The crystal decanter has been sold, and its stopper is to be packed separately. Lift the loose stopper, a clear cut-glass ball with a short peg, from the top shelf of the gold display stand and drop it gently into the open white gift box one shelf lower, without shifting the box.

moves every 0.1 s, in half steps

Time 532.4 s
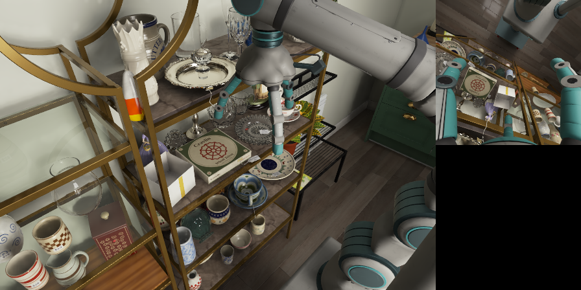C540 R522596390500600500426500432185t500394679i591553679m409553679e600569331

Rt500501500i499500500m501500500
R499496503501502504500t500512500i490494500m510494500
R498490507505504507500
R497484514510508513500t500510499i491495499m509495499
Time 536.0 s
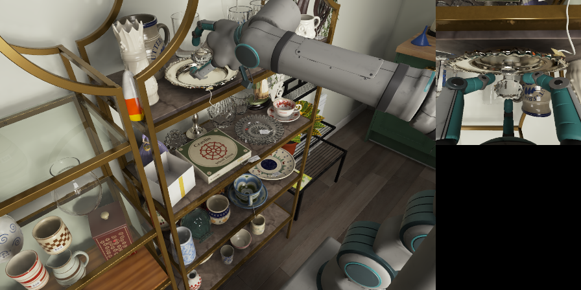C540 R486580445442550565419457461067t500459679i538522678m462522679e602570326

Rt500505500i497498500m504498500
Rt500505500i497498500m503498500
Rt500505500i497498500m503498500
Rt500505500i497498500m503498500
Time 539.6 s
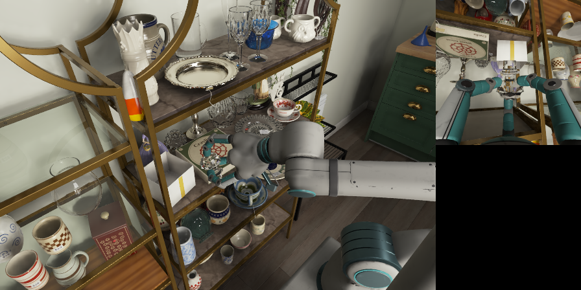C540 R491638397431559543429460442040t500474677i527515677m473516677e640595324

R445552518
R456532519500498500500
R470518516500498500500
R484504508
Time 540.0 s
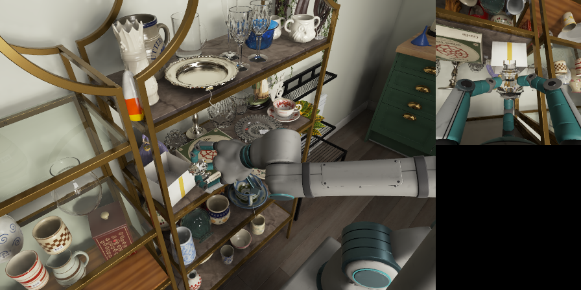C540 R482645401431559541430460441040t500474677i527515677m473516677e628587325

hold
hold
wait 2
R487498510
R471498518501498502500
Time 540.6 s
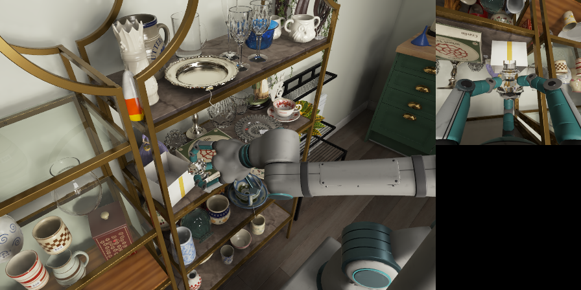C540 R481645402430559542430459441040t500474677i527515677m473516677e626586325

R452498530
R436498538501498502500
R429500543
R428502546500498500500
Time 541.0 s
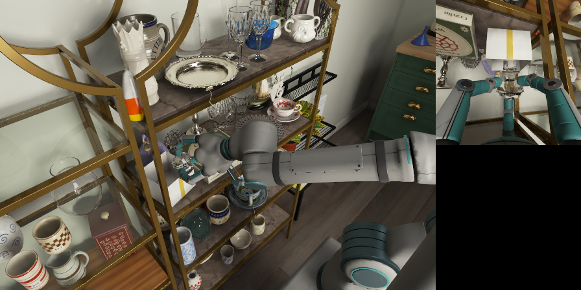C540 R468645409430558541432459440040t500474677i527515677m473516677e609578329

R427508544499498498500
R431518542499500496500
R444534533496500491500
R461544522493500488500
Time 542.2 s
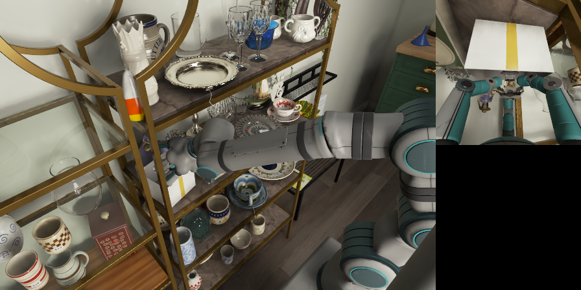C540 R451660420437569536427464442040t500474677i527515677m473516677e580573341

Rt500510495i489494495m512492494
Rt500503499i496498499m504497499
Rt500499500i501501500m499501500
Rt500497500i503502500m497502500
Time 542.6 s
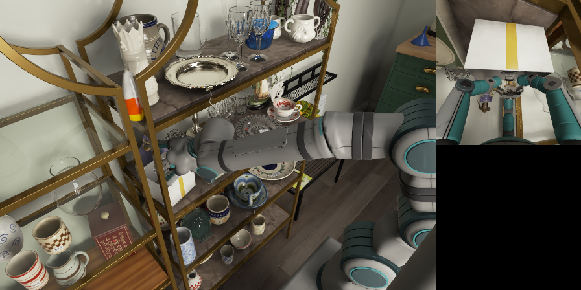C540 R451660420437569536427464442043t500472678i529516678m472517678e580573341

Rt500496500i503502500m497502500
Rm498501500
Rt500494501
Rt500494501i501501501m499501501
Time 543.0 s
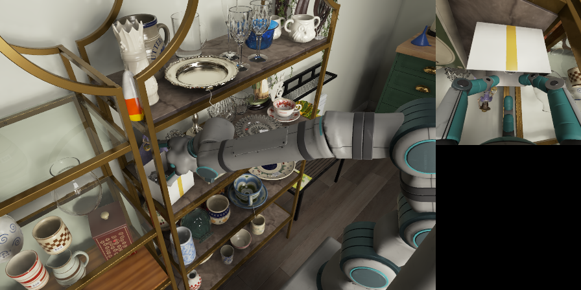C540 R451660419437569536427464442050t500466678i531518677m470518677e580573341

Rm498501501
Ri501501501
Rt500499500
Rt500499500
hold
R502498499t500494500i505503500m494503500
R509486496t500488500i511506500m489506500
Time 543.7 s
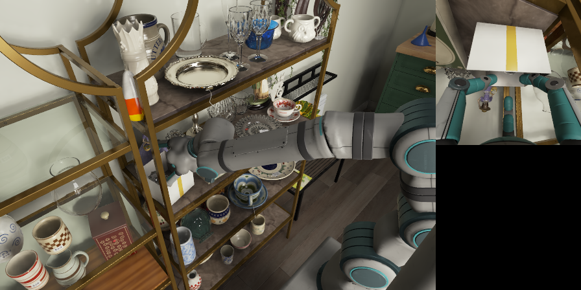C540 R451660419437569536427464442058t500461679i533519679m467519678e580573341

R520472490
R538458476501500502500
R560456466501500504500
R572454459502500506500
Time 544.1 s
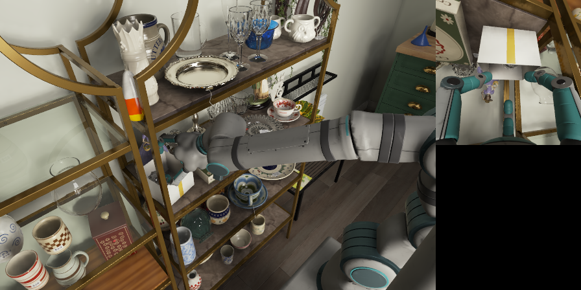C540 R459652415436567536428463441079t500451679i543525679m457524678e592573336

R579460456
R582466452500500500500
R584470452500500500500
R584474452
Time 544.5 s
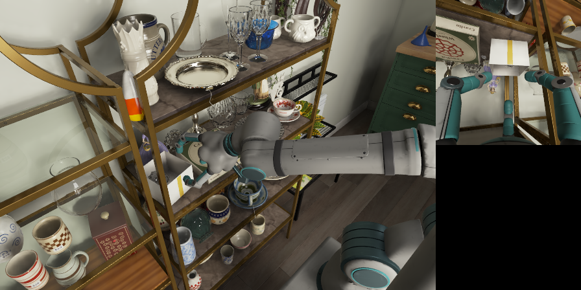C540 R477644405434565537429462441080t500451679i543525679m457525678e616579327

R581476455
R572482459499500496500
R560486466
R544490474497500497500
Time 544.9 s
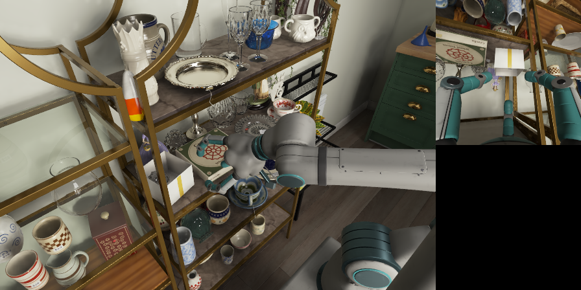C540 R493640396434566537429462441080t500451679i543525679m457525678e636590323

R528492483497500497500
R514496492499500496500
hold
hold
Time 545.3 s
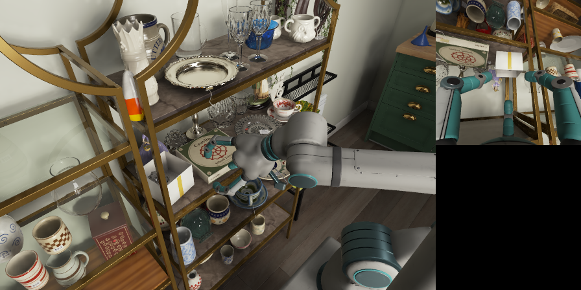C540 R497639394435567537428463441080t500451679i543525679m457525678e640593323

hold
hold
hold
hold
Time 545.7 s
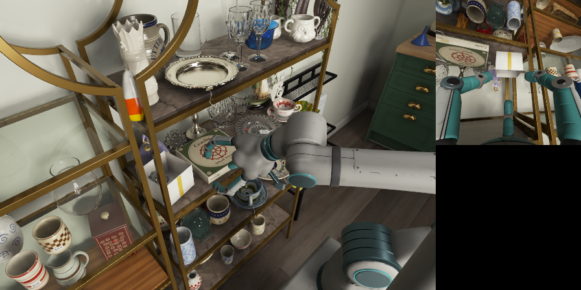C540 R497639394436567536428463441080t500451679i543525679m457525678e640592323

hold
hold
hold
hold
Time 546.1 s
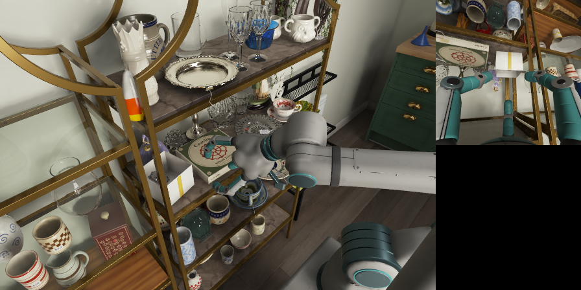C540 R496639394436567536428463441080t500451679i543525679m457525678e640592323

done
